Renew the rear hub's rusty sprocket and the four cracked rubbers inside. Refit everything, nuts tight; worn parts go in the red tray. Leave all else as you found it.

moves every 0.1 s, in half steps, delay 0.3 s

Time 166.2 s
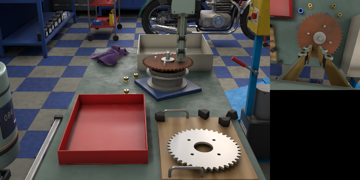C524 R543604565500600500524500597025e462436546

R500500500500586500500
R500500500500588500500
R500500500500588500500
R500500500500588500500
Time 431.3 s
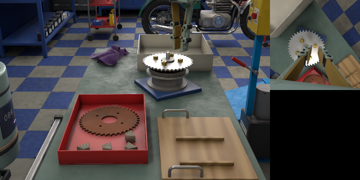C524 R542591564501600500563499422027e454428543

R407534457498444502500
R406536455498446502500
R408540455498446502500
R413546456499444504500
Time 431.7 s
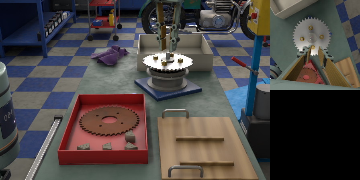C524 R525594556502600500587499450042e445422539

R428564466499444504500
R446582474499442504500
R459598480498442502500
R465594483498446502500
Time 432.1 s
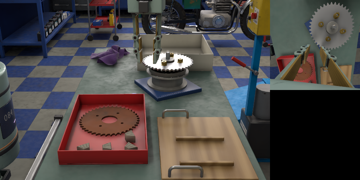C524 R507603547502600501599499488044e443420535

R476558489498466502500
R491522495
hold
hold
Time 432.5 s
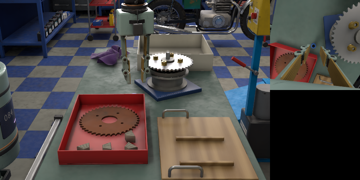C524 R498621543500600500596500527044e455428536

hold
hold
R502520502
R502538502
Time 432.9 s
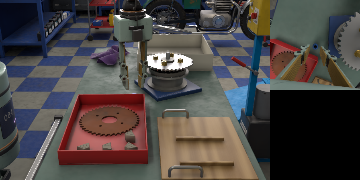C524 R498622543500600500596500529044e455428536

R502546502
R502538502
R500530500
R500526500
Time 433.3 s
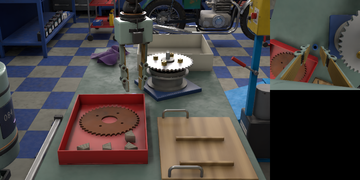C524 R498627543499600500596501528044e460432537

R500514500
R500504500
hold
R498500500500500498474
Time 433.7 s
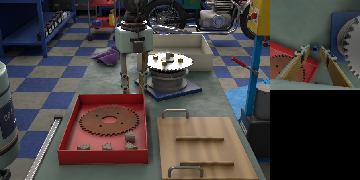C524 R499633543500600500596500528044e465436538

R500500500
R500500500
hold
hold
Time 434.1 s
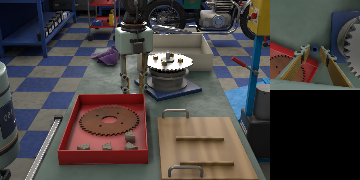C524 R498634543500600500596500528042e464436538

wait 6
R500502500
hold
hold
R500474500
R500448500
R500430500
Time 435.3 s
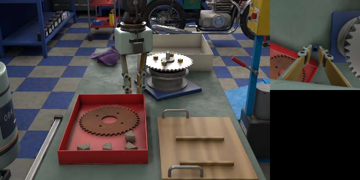C524 R499634543500600500596500528027e464436538

R504432501
R509428507
R518420511500498502500
R533416521
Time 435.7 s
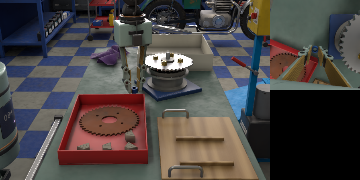C524 R499623543501600500596499528027e454428536

R549418531500496502500
R567430543500494500500
R580448551500492500500
R589460557500490500500
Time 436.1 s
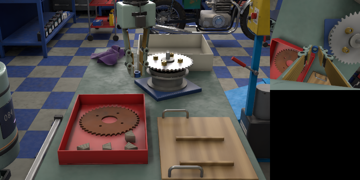C524 R503607546500600500596500529027e443420536

R592466559502490500500
R592470559502490498500
R587472554503492495500
R556482534
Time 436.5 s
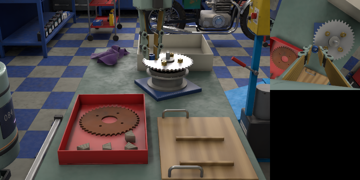C524 R517597555499600499594501534027e444421540

R522494515
hold
R500500500502500498500
hold
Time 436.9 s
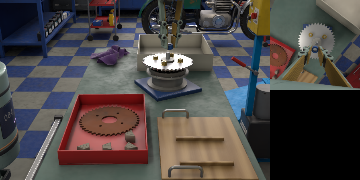C524 R533591565499600499592501539027e450426544

hold
R494514515
R490526528
R490532526
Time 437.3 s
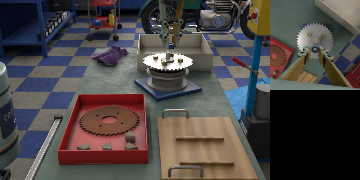C524 R533591565500600500592500539027e450426544

R496528511
R498530500
R500534500
R500532500
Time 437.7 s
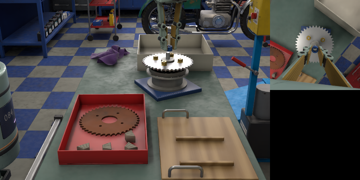C524 R532596569500600499592500539027e452428547

R500526500
R500516500
hold
hold
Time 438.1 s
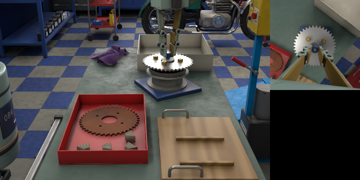C524 R532602569500600500592500539027e455430548

R500502500500500500517
hold
hold
hold
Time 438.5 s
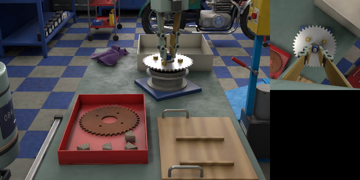C524 R532603569500600500592500539027e456431548

hold
hold
R500478498
R499436496
R491408483
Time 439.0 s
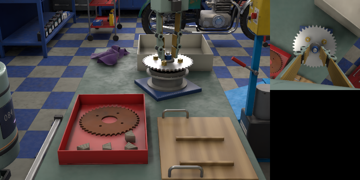C524 R532603569500600500592500539044e456431548

R478408463
R467430438500500502516
R458446421
R453458414498500502500
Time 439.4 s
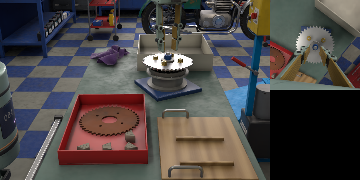C524 R531593568501600500592499539044e449426546

R453462414
R461470431
R478484463
R497498490
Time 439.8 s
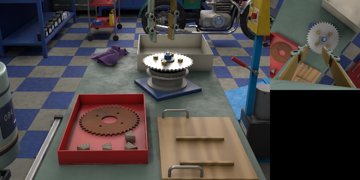C524 R522580552501600501592498539060e433415534

hold
hold
hold
hold
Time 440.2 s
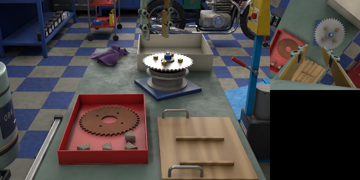C524 R518576545501600501592499539060e430413531

hold
hold
hold
hold
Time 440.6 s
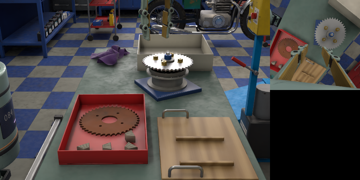C524 R518577545500600500592500539060e431413532

hold
hold
hold
hold
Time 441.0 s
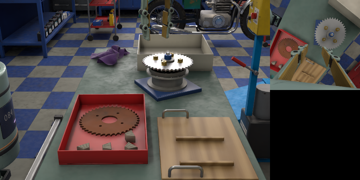C524 R518577545500600500592500539060e431413532

hold
hold
hold
hold
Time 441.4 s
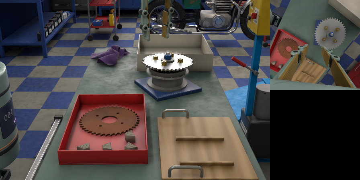C524 R518577545500600500592500539060e431413532

done
